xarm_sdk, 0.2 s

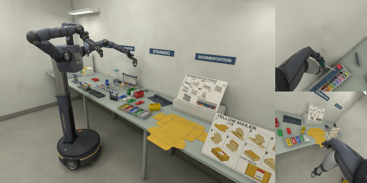R 426 -331 599, 0 0 -100, 100 0 0, 96, tips 15 -12 123, 21 106 124, 4 106 125, -13 107 122, -28 104 102. L 665 555 345, 3 1 -100, -75 -66 -3, 5, tips 15 -37 125, 23 -56 127, 6 -58 126, -10 -42 59, -22 -41 53. Base. Camera 886 -1572 777, -8 93 -36, 100 9 2
right.set_servo_cartesian([425.7, -330.9, 599.4, -180.0, 0.0, 90.0])
right.set_gripper_position(850)
right.move_thumb(14.9, -12.1, 123.1)
right.move_index(21.1, 105.7, 124.2)
right.move_middle(4.0, 106.3, 125.3)
right.move_ring(-12.5, 106.7, 121.6)
right.move_little(-28.1, 104.4, 102.2)
left.set_servo_cartesian([665.2, 555.2, 345.3, -178.2, -1.0, -48.6])
left.set_gripper_position(47)
left.move_thumb(15.1, -36.6, 125.4)
left.move_index(23.4, -56.3, 126.5)
left.move_middle(6.5, -57.5, 126.3)
left.move_ring(-10.3, -41.8, 58.6)
left.move_little(-21.7, -40.6, 53.2)
base.move(0.0, 0.0, 0.0)

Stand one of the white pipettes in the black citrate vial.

right.set_servo_cartesian([425.2, -331.0, 599.5, -180.0, 0.0, 90.0])
right.move_thumb(14.9, -12.0, 123.1)
left.set_servo_cartesian([665.5, 554.3, 336.1, -178.2, -1.1, -48.6])
left.set_gripper_position(0)
left.move_thumb(15.2, -39.7, 124.7)
left.move_index(23.8, -55.3, 125.9)
left.move_middle(6.4, -55.7, 125.6)
left.move_ring(-10.5, -42.0, 58.4)
left.move_little(-21.3, -40.5, 53.1)
